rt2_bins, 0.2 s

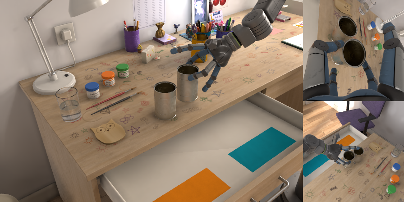R 164 -619 138, 15 -79 -60, -98 -19 0, 68, tips 0 -42 147, 93 0 144, 0 41 146, -93 0 144. Camera 1064 -589 625, -81 -15 -56, -16 99 -3

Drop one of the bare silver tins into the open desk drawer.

0 153 158 128 128 128 121 165 128 128 128 128 128 128 128 128 128 128 128 128
